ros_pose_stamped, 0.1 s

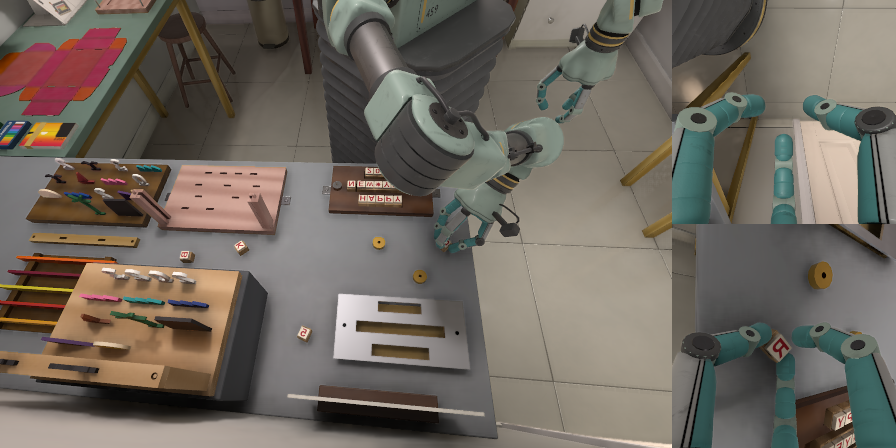R 420 -281 29, -2 -62 -79, -88 -37 31, 22, tips 0 -21 146, 14 8 144, -16 11 146. L 380 120 109, 0 0 -100, 25 97 0, 39, tips 0 27 147, 24 -13 147, -23 -14 147. Base. Camera 525 -612 640, -41 27 -87, 64 77 -7
right_pose: {position: {x: 0.4204, y: -0.2810, z: 0.0291}, orientation: {x: 0.812, y: -0.484, z: 0.159, w: 0.285}}
right_gripper: {position: 0.0223}
right_thumb: {thumb_x: 0.0000, thumb_y: -0.0210, thumb_z: 0.1462}
right_index: {index_x: 0.0143, index_y: 0.0083, index_z: 0.1443}
right_middle: {middle_x: -0.0163, middle_y: 0.0114, middle_z: 0.1461}
left_pose: {position: {x: 0.3798, y: 0.1203, z: 0.1090}, orientation: {x: 0.126, y: 0.992, z: 0.000, w: 0.002}}
left_gripper: {position: 0.0386}
left_thumb: {thumb_x: 0.0000, thumb_y: 0.0274, thumb_z: 0.1465}
left_index: {index_x: 0.0239, index_y: -0.0134, index_z: 0.1467}
left_middle: {middle_x: -0.0234, middle_y: -0.0137, middle_z: 0.1467}
base: {forward: 0.0000, left: 0.0000, turn_left: 0.000}

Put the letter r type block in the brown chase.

right_pose: {position: {x: 0.4206, y: -0.2744, z: 0.0430}, orientation: {x: 0.812, y: -0.484, z: 0.159, w: 0.285}}
right_gripper: {position: 0.0072}
right_thumb: {thumb_x: 0.0000, thumb_y: -0.0174, thumb_z: 0.1445}
right_index: {index_x: 0.0145, index_y: 0.0082, index_z: 0.1448}
right_middle: {middle_x: -0.0138, middle_y: 0.0073, middle_z: 0.1444}
left_gripper: {position: 0.0382}
left_thumb: {thumb_x: 0.0000, thumb_y: 0.0275, thumb_z: 0.1465}
left_index: {index_x: 0.0238, index_y: -0.0133, index_z: 0.1467}
left_middle: {middle_x: -0.0233, middle_y: -0.0136, middle_z: 0.1468}
